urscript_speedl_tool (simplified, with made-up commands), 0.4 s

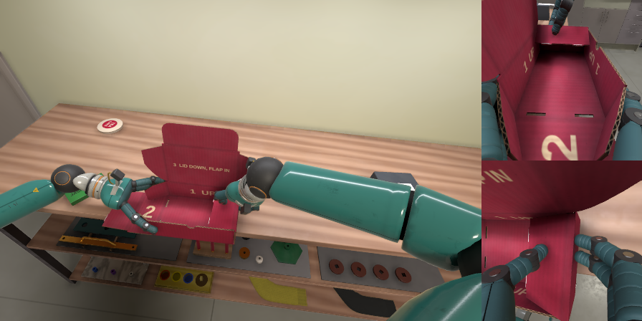R 11 508 359, -22 89 40, 97 23 2, 32, tips 0 -26 146, 12 23 147, -12 23 147. L -184 531 361, 95 29 -9, -10 1 -99, 126, tips 0 74 146, 12 -75 146, -12 -73 147. Base. Camera 578, 4 70 71, 100 -6 0

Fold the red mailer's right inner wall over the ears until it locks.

right: speedl(in_tool([0.001, -0.002, 0.036, -0.53, 0.24, -0.04]), a=5)
right: rq_move(195)
right: set_thumb([0.000, 0.000, 0.000])
right: set_index([0.000, 0.000, 0.000])
right: set_middle([0.000, 0.000, 0.000])
left: speedl(in_tool([0.000, 0.000, 0.000, 0.00, 0.00, 0.00]), a=5)
left: rq_move(21)
left: set_thumb([0.000, 0.000, 0.000])
left: set_index([0.000, 0.000, 0.000])
left: set_middle([0.000, 0.000, 0.000])
set_base([0.000, 0.000, 0.000])
